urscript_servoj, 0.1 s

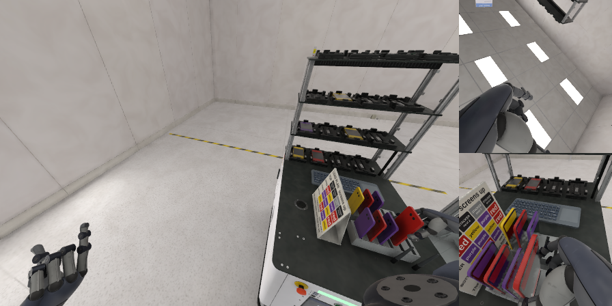R joints 29 106 -106 60 37 57 118, 202 -737 144, 29 54 -79, 75 -64 -16, 46, tips 15 6 125, 15 91 125, 7 44 63, -10 41 57, -22 41 51. L joints -26 14 14 129 -24 44 -29, 405 244 351, 83 11 55, 14 91 -39, 72, tips 15 12 123, 15 -106 123, 6 -44 74, -10 -41 66, -22 -39 59. Torso joints 801. Base. Head -20 34. Camera 133 -31 680, 77 -28 -57, -34 -94 0
servoj([0.4977, 1.8416, -1.8574, 1.0388, 0.6429, 0.9929, 2.0517]) # right
rq_move(132) # right
set_thumb([0.015, 0.006, 0.125]) # right
set_index([0.015, 0.091, 0.125]) # right
set_middle([0.007, 0.044, 0.063]) # right
set_ring([-0.010, 0.041, 0.057]) # right
set_little([-0.022, 0.041, 0.051]) # right
servoj([-0.4608, 0.2422, 0.2369, 2.2479, -0.4210, 0.7762, -0.4982]) # left
rq_move(64) # left
set_thumb([0.015, 0.012, 0.123]) # left
set_index([0.015, -0.106, 0.123]) # left
set_middle([0.006, -0.044, 0.074]) # left
set_ring([-0.010, -0.041, 0.066]) # left
set_little([-0.022, -0.039, 0.059]) # left
set_torso([0.801])
set_base([0.000, 0.000, 0.0000])
set_head([-0.3514, 0.6009])

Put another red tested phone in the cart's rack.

servoj([0.4495, 1.9382, -1.7608, 1.0900, 0.5721, 1.0108, 2.1243]) # right
rq_move(172) # right
set_thumb([0.017, 0.029, 0.123]) # right
set_index([0.017, 0.064, 0.124]) # right
set_middle([0.007, 0.045, 0.062]) # right
set_ring([-0.010, 0.043, 0.056]) # right
set_little([-0.022, 0.042, 0.050]) # right
rq_move(65) # left
set_middle([0.006, -0.044, 0.073]) # left
set_ring([-0.010, -0.040, 0.065]) # left
set_little([-0.021, -0.039, 0.059]) # left
set_base([0.000, 0.000, 0.0002])
